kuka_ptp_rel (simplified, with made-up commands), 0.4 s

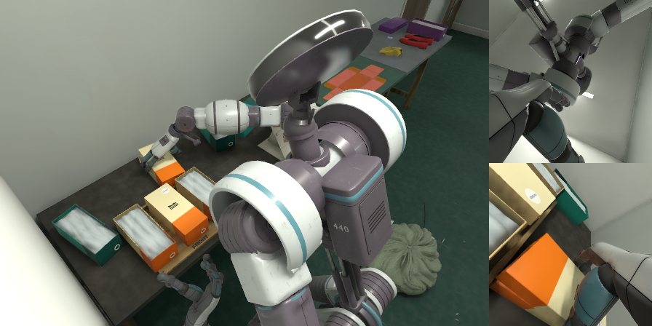R joints 79 31 -66 86 65 -50 -41, 816 -23 73, 34 -7 -94, 18 98 -1, 119, tips 22 -21 148, 30 136 150, 6 137 150. L joints -25 14 11 123 4 101 -38, 215 306 305, 56 15 82, 60 61 -52, 119, tips 21 14 152, 30 -130 154, 6 -130 154. Torso joints 458. Base. Camera -184 508 1100, 49 -52 -70, -73 -69 0

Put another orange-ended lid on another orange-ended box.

R: PTP_REL {A1 -0.14, A2 -0.02, A3 -0.01, A4 -0.09, A5 -0.05, A6 0.15, A7 -0.09}
R: SET_thumb({thumb_x -0.5, thumb_y 6.1, thumb_z 2.4})
R: SET_index({index_x 0.0, index_y -4.5, index_z 1.5})
R: SET_middle({middle_x 0.2, middle_y -3.4, middle_z 1.3})
